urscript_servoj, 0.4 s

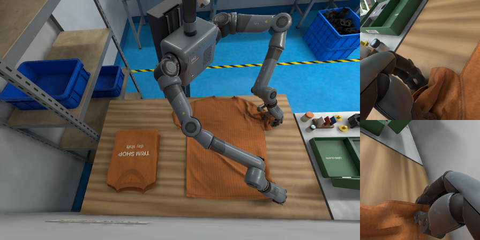R joints 55 32 -47 45 60 -30 1, 813 -247 29, 22 6 -97, 93 27 23, 0, tips 18 48 119, 25 59 125, 6 56 124, -13 53 121. L joints 88 52 -116 108 41 -52 111, 590 117 18, -6 -1 -100, -98 -17 6, 54, tips 17 -12 124, 27 -83 125, 6 -82 125, -16 -81 121. Torso joints 594. Base. Camera 565 -568 957, -38 30 -87, 73 68 -8
servoj([0.9573, 0.5626, -0.8152, 0.7925, 1.0464, -0.5311, 0.0186]) # right
rq_move(255) # right
set_thumb([0.018, 0.048, 0.119]) # right
set_index([0.025, 0.059, 0.125]) # right
set_middle([0.006, 0.056, 0.124]) # right
set_ring([-0.013, 0.053, 0.121]) # right
servoj([1.5322, 0.9133, -2.0284, 1.8833, 0.7177, -0.9116, 1.9375]) # left
rq_move(111) # left
set_thumb([0.017, -0.012, 0.124]) # left
set_index([0.027, -0.083, 0.125]) # left
set_middle([0.006, -0.082, 0.125]) # left
set_ring([-0.016, -0.081, 0.121]) # left
set_torso([0.594])
set_base([0.000, 0.000, 0.0000])

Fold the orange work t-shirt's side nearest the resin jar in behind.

servoj([0.9581, 0.5613, -0.8153, 0.7903, 1.0469, -0.5304, 0.0180]) # right
set_thumb([0.023, 0.075, 0.103]) # right
set_index([0.023, 0.035, 0.113]) # right
set_middle([0.006, 0.046, 0.118]) # right
servoj([1.5326, 0.9050, -2.0257, 1.8662, 0.7394, -0.9034, 1.9201]) # left
rq_move(179) # left
set_thumb([0.018, -0.034, 0.121]) # left
set_index([0.026, -0.071, 0.124]) # left
set_middle([0.006, -0.075, 0.124]) # left
set_ring([-0.015, -0.075, 0.121]) # left
